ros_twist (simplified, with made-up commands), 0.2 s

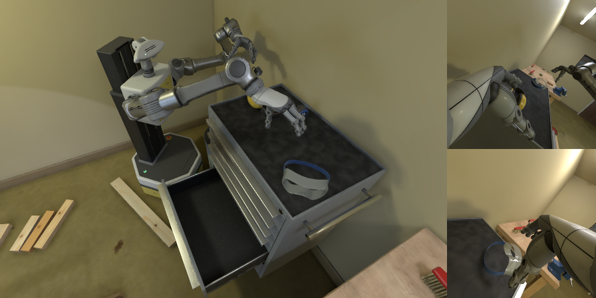R 843 -384 1166, 37 -7 -93, 87 -33 37, 104, tips 9 -10 133, 25 112 135, 6 113 135, -11 113 131. L 562 84 1142, 0 -92 -40, -99 4 -10, 104, tips 9 10 133, 25 -112 135, 7 -113 135, -11 -113 131. Camera 825 -960 1660, -21 63 -75, 95 32 0

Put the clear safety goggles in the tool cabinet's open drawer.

right_twist: {linear: {x: 0.033, y: 0.007, z: -0.118}, angular: {x: 0.04, y: -0.01, z: 0.04}}
right_gripper: {position: 0.099}
right_thumb: {thumb_x: 0.005, thumb_y: 0.025, thumb_z: 0.005}
right_index: {index_x: 0.000, index_y: -0.024, index_z: 0.005}
right_middle: {middle_x: 0.000, middle_y: -0.025, middle_z: 0.000}
right_ring: {ring_x: 0.000, ring_y: -0.024, ring_z: 0.000}
left_twist: {linear: {x: 0.000, y: 0.000, z: 0.000}, angular: {x: 0.00, y: 0.00, z: 0.00}}
left_gripper: {position: 0.104}
left_thumb: {thumb_x: 0.000, thumb_y: 0.000, thumb_z: 0.000}
left_index: {index_x: 0.000, index_y: 0.000, index_z: 0.000}
left_middle: {middle_x: 0.000, middle_y: 0.000, middle_z: 0.000}
left_ring: {ring_x: 0.000, ring_y: 0.000, ring_z: 0.000}
